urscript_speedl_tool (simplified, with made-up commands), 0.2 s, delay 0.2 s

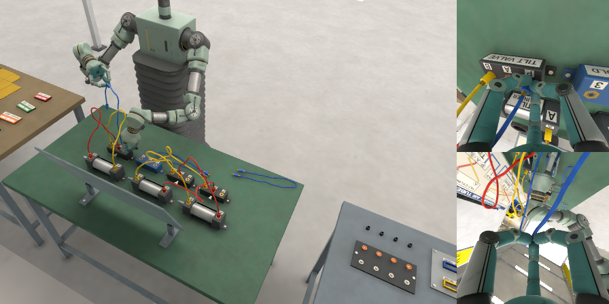R -538 902 1306, 62 34 -70, 75 0 67, 4, tips 0 -11 132, 9 5 133, -6 6 132. L -456 1182 1142, -35 94 -3, 94 35 5, 0, tips 0 2 141, 13 -3 144, -9 1 143. Base. Camera 1234, 4 71 70, 100 -6 0

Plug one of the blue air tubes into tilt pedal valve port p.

right: speedl(in_tool([0.000, -0.002, 0.001, 0.00, 0.00, 0.00]), a=5)
right: rq_move(255)
right: set_thumb([0.000, 0.000, 0.000])
right: set_index([0.000, 0.000, 0.000])
right: set_middle([0.000, 0.000, 0.000])
left: speedl(in_tool([0.001, 0.008, 0.006, 0.00, 0.00, 0.00]), a=5)
left: rq_move(221)
left: set_thumb([0.000, 0.011, 0.010])
left: set_index([0.016, -0.010, 0.022])
left: set_middle([-0.011, -0.004, 0.015])
set_base([0.000, 0.000, 0.00])
